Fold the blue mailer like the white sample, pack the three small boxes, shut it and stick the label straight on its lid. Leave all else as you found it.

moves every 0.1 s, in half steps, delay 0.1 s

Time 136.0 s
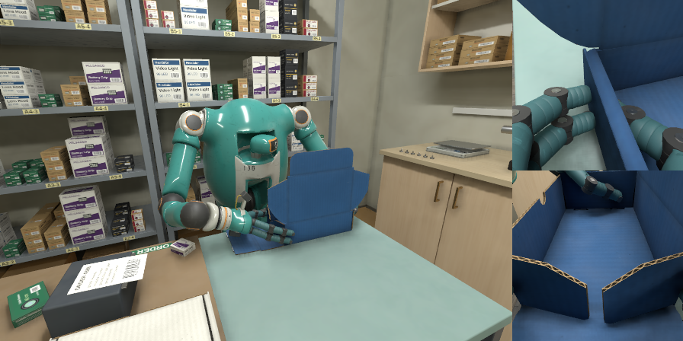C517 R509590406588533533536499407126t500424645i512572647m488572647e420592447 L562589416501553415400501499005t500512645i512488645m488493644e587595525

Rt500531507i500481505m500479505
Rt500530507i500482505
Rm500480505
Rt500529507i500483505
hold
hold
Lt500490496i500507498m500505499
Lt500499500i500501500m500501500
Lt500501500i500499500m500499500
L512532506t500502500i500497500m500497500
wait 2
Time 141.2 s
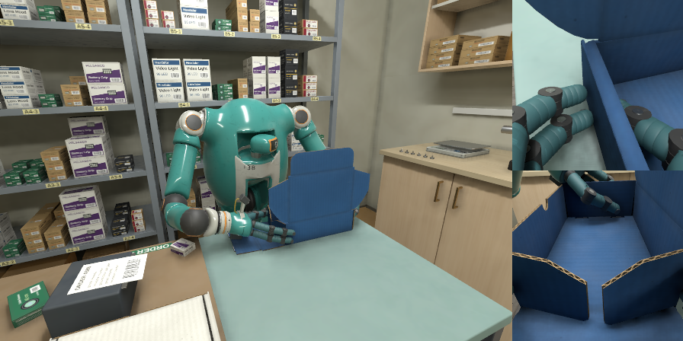C517 R510590407590526534536499407126t500424645i512572647m488572647e421594449 L562590417500557418400499499011t500515645i512484646m488490647e585596524

hold
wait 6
Lt500495498i500504499m500505498
Lt500501500i500501500m500501500
Lt500502500i500498500m500498500
Lt500502500i500498500m500498500
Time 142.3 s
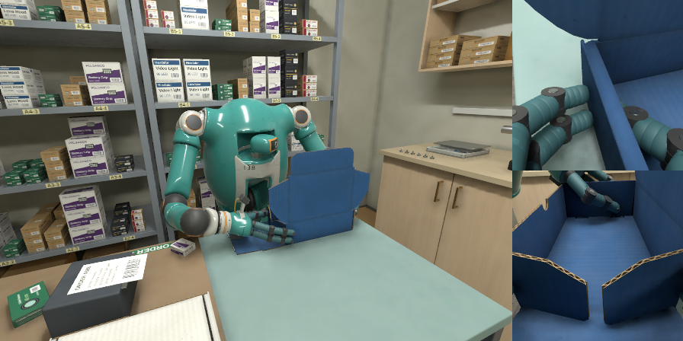C517 R510590407590525534536499407126t500424645i512572647m488572647e421594449 L562590417500557418400499499009t500514644i512486646m488490646e585596524

hold
Li500499500m500499500
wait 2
L510532500
L510528500i500501500
Ri500486504m500479505 L510524500
L509520499
L507516500i500501500
L507514500
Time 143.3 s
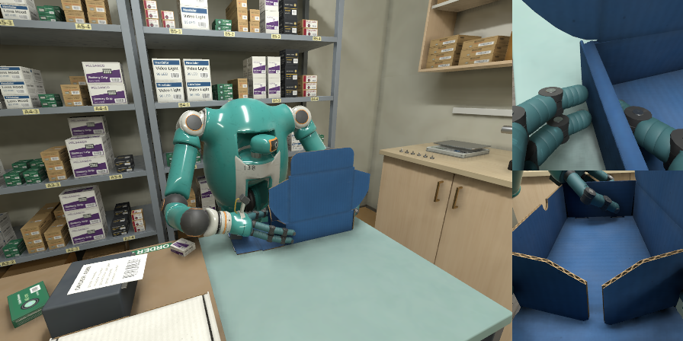C517 R510590407590525534536499407126t500424645i512572647m488572647e421594449 L562590417500557418400499500012t500516644i512484646m488488646e585596524

L506512501t500499500
L506514501t500499499
hold
Lt500499499
hold
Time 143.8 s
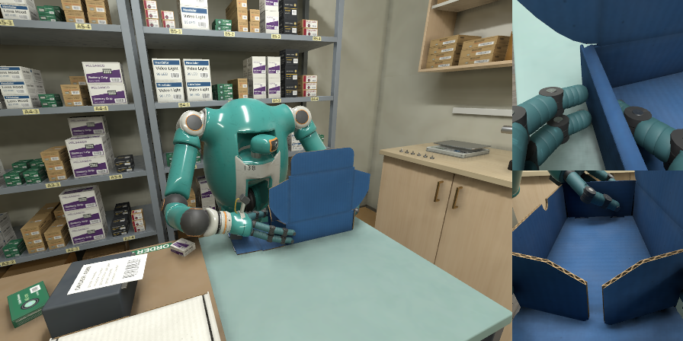C517 R510590407590526534536499407126t500424645i512572647m488572647e421594449 L562590417500554416400500500012t500515643i512485646m488488646e585597525

L506512501t500501500i500500499m500498500
L504506502
L504498502
L503492500
L501492502
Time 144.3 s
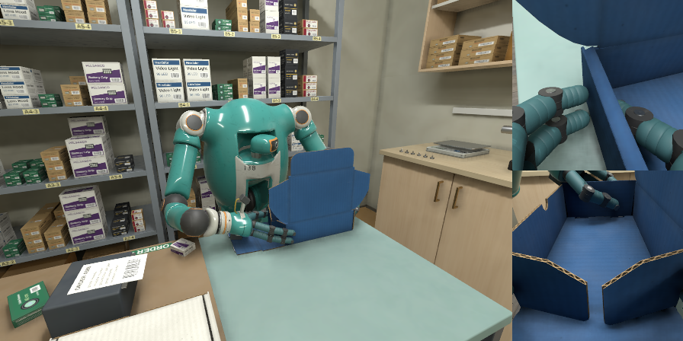C517 R510590406590526534536499407126t500424645i512573647m488572647e421594449 L562589417500554416400501500014t500517643i512485645m488486646e585596525

L501496502
Lt500499500
hold
hold
Lt500506501i500493501m500490500
R497504500 Lt500509501i500492501
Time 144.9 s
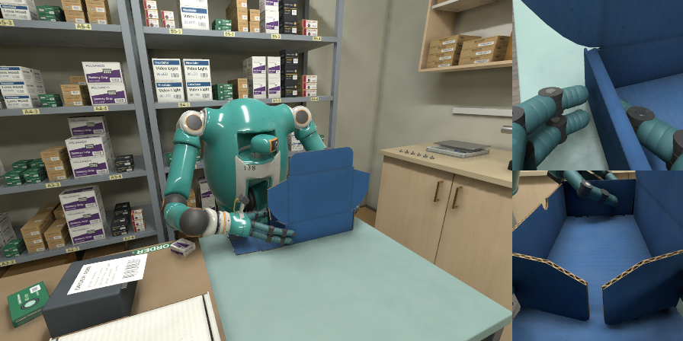C517 R509590406591526534535498406126t500425645i512573647m488572647e421593449 L562587417500552415400501501015t500518644i512485645m488486646e586596525

Lt500510501i500492501
Lt500508501i500495501
L498492501t500505501m500498500
L498470501t500500501
L498454501t500497500
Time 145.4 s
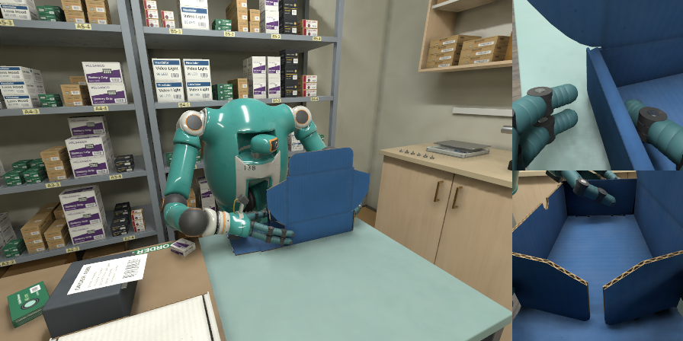C517 R509590406591526533535499406126t500425645i512573646m488573647e421594449 L562586417500552415400501501036t500529645i512476646m488476646e586596525

L498448501t500496500e508488467
L495460503510496500500t500495500i500503500m500503500
L486478505530490503500t500497499i500502500
L480490507542484507500t500488497i500509498m500510498e513448402
L480494510547482508500t500496499i500502500m500502500e523428402
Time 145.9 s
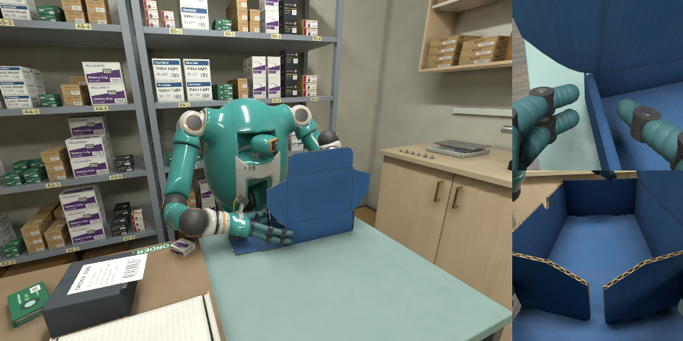C517 R509590406591526533535499406126t500425646i512573646m488573647e421594449 L561576418502560420400500497030t500524645i512477646m488477646e588591512

L485494510549482507500t500490497i500507498m500507498e519422410
L483492510546484506500t500504502i500498501m500497501e513420419
L481494508546484506500e525406428
L481496508548484505500e533388439
L484494509548482505500i500498501e524388448
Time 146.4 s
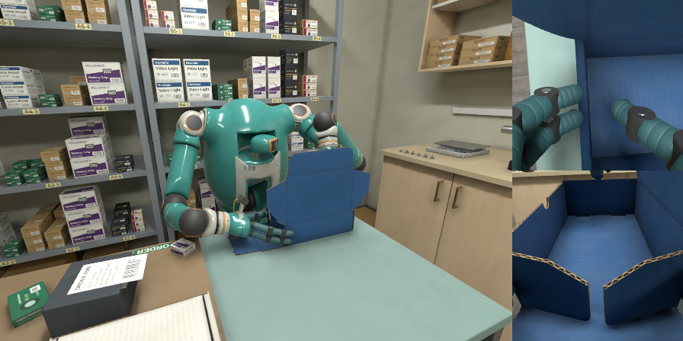C517 R509590406591525534535499406126t500425646i512573646m488573647e421594449 L555575422508591458402499479023t500521645i512480646m488480646e594569488

L484492509547482508500t500501500e509400454
Rt500528506i500486504m500477506 L487496507537486508500e501434467
L494498502e500470486
hold
hold
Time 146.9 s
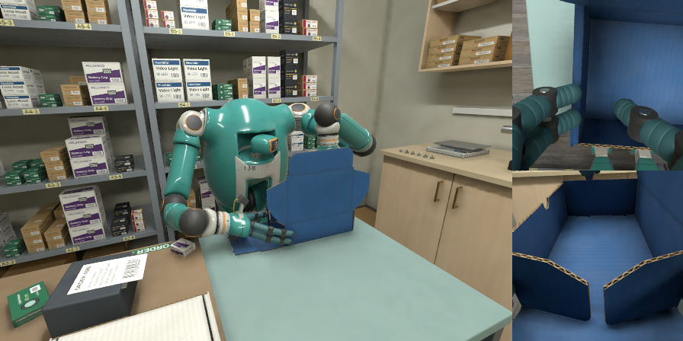C517 R509590406591525534535499406126t500426646i512574646m488573647e421594449 L553574424507599488406503467026t500522646i512479647m488479646e597547478

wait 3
Rt500526506i500486504 L499498498
hold
L499500498
hold
hold
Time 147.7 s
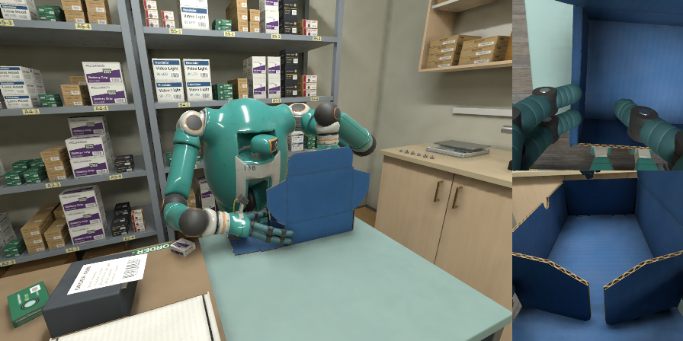C517 R509590406591526534535499406126t500426646i512574646m488573647e421594449 L552574424506599488405502467026t500522646i512479647m488479646e596547478

L497508500
L496514498e504494502
L496514498e508490501
L499512498e510490503
L500514500e508492504
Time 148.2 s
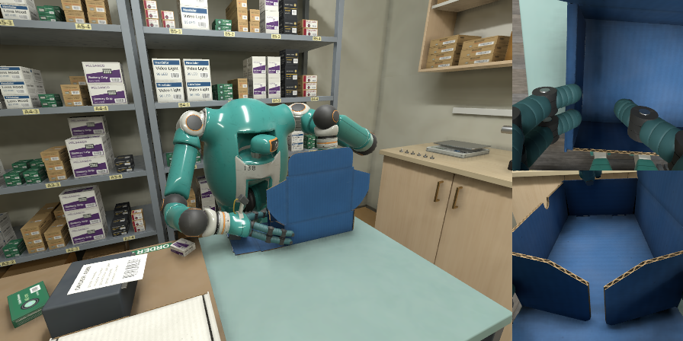C517 R509590406591525534535499406126t500426646i512574646m488573647e421594449 L552576424507599488405502467026t500522646i512479647m488479646e597546478

L502510499e508490504
Rt500525506i500487504 L500514500e506492505
L500518500m500497501e506496505
L503514500e506498505
Lm500494502
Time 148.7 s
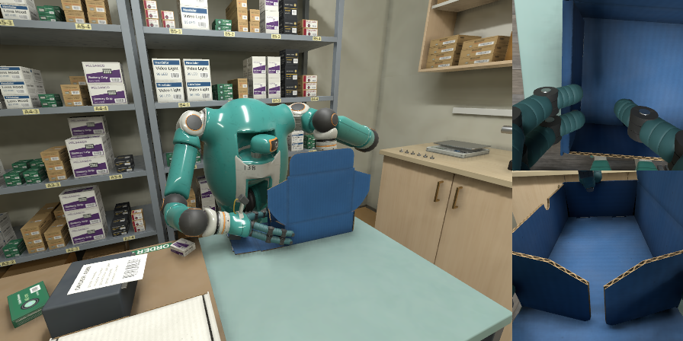C517 R509590406591526534535499406126t500426646i512574646m488573647e421593449 L552578424507599487405502467023t500522646i512481646m488483645e599543479

Li500497501
Lm500493503
Lm500492503
Li500496501m500491504
Lm500490504
Li500496501
Li500496501m500489504
L508514501m500489504
L512518503i500496501m500488504e514496512
L512522503m500487504e517492513
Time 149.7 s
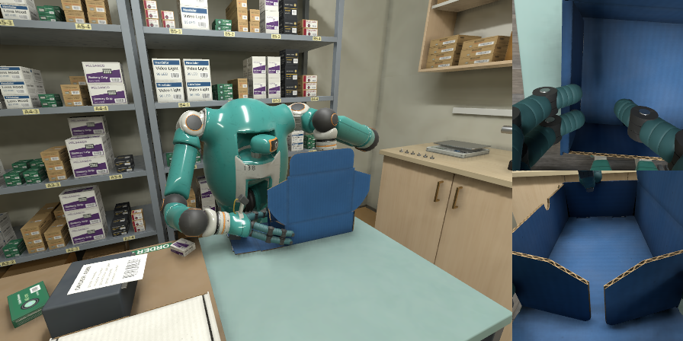C517 R509590406591526534535499406126t500426646i512574646m488573647e421594449 L552578424507599488405502468024t500522646i512480646m488483645e599543479

L511526502m500485504e513496511
L510530503i500494502m500484505e511500512
L510534503i500493502m500482505e511504512
Li500492503m500481505e510510510
Lm500479506
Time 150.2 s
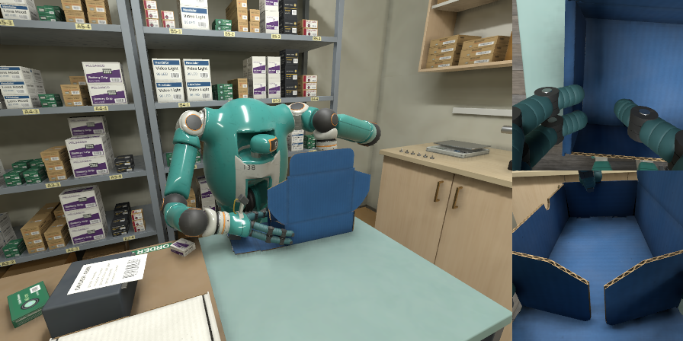C517 R509590406591525533535499406126t500426646i512574646m488573647e421593449 L552578424507599487405503468022t500522646i512481645m488484645e601538480

Li500491503m500478506
Lm500477506
Li500490503m500476506
Lm500475506
Lm500475506
Rt500524506i500486505m500475506 L511534502i500490504m500474506
Rt500518505i500490503m500481505 Lm500473505
Rt500506502i500496501m500494502 Li500490503m500473505
Rt500499500i500501500m500501500 Li500490503m500472505
Rt500498499i500502499m500502499
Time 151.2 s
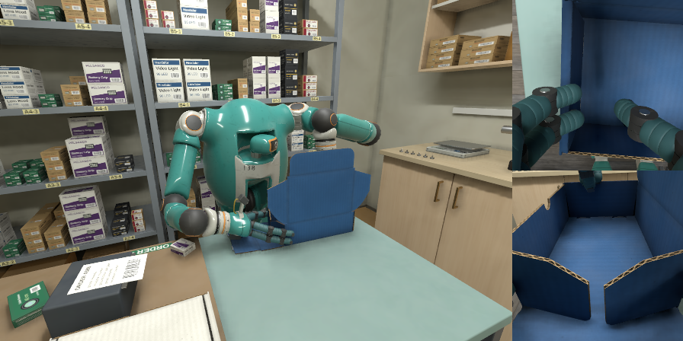C517 R509591407591525533535499406126t500425645i512575646m488574646e421594449 L552578424508599487405503468025t500522646i512479647m488481646e601538479

Rt500498499i500503499m500502499 Lm500472505
hold
Li500504498m500503499
Li500508497m500517497
Ri500499500 Lm500522496
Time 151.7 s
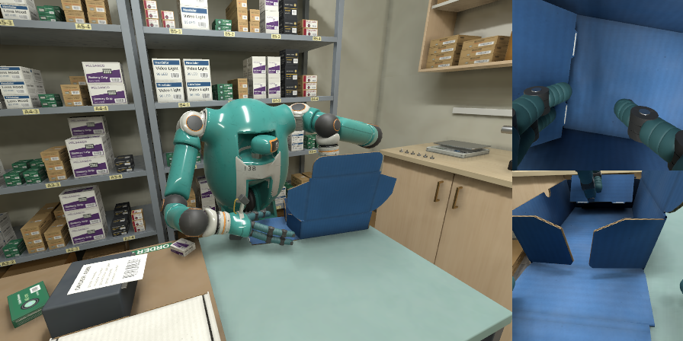C517 R509590406591526533535498406126t500423644i512578645m488576645e421594449 L553582424507599488406503467039t500522646i512473648m488460650e602540481

hold
hold
Li500501500
hold
hold
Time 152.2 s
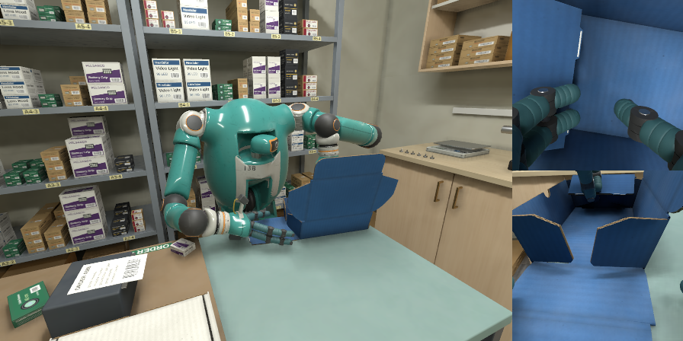C517 R509590406591525533535498406126t500422644i512576645m488576645e421594449 L553582424507599488405502467027t500522646i512478647m488478647e602540481

hold
hold
hold
R501506502
hold
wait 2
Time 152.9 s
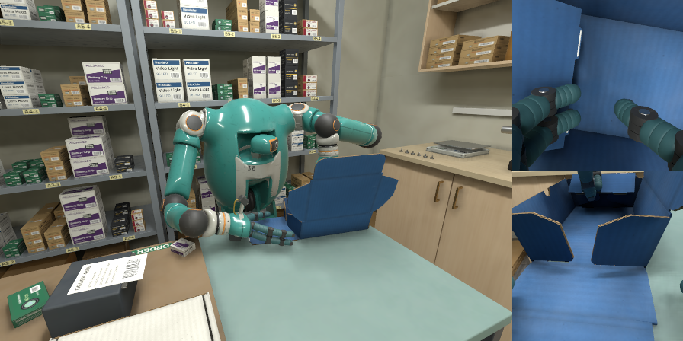C517 R509591406591525533535499406126t500422644i512576645m488576645e421594449 L553582424507599488405502467026t500522646i512479647m488479647e602540481

R503502505500502500500t500492495i500508496m500508495
R507502510500506500500t500484489i500516490m500516489
R509502513501506502500t500477482i500525484m500525484
R511502512501506502500
R510502510501506502500
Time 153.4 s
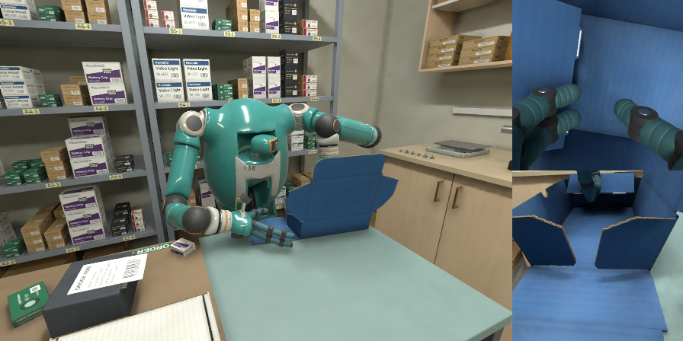C517 R511591408592526531532499405126t500409635i512590637m488590637e420595452 L553582424507599488405502467026t500522646i512479647m488479647e602540481

R510502510501506502500
R511502512501506502500
R511502512501506502500
R508502511500506500500
R508502511500506500500
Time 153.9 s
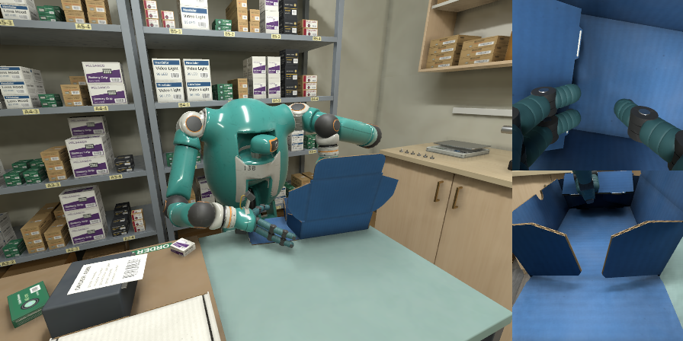C517 R514591411593527525526500403126t500399626i512602629m488602629e420597455 L553582424506599488405502467026t500522646i512479647m488479647e602540481

R510502510501506502500
R513500511501506502500
R525502511 L500502500
R540500511e528506502
R547500508e534504500
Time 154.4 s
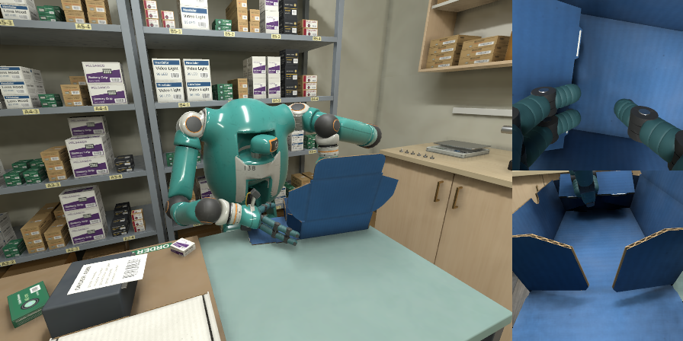C517 R519591414594528521522500402126t500399626i512602629m488602629e421599458 L553582424507599488405502467026t500522646i512479647m488479647e602540481

R543502509
R526500506
hold
hold
Rt500504504i500495503m500495503
Rt500505505i500494504
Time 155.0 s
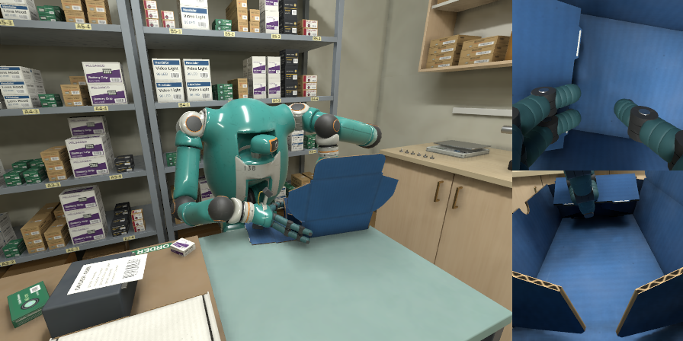C517 R526591416594528521522500402126t500399626i512602629m488602629e427600458 L553582424507599488405502467026t500522646i512479647m488479647e602540481

Ri500494504m500495503
Rt500505505i500494503m500495503
Rt500502502i500499501m500498501
Rt500507504i500496503m500495503
Rt500515508i500489506m500488506
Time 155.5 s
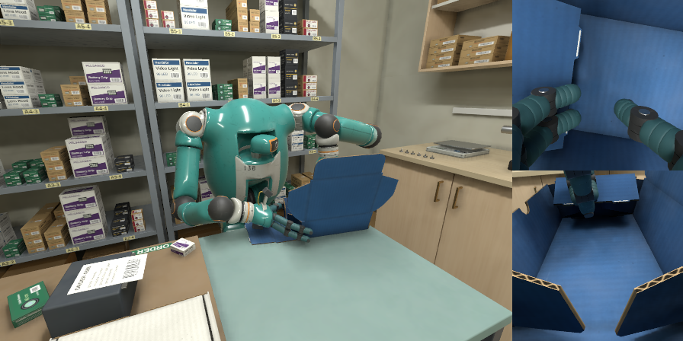C517 R526591415594528521522500402126t500405632i512594634m488595633e427600458 L553582424506599488405502467026t500522646i512479647m488479647e602540481

R497498500t500518510i500485508m500486508
R493496500t500509506i500491505m500492505
R490496500t500491495i500505497m500506497
R492498499t500486492i500509495
R494498499t500487491i500509494
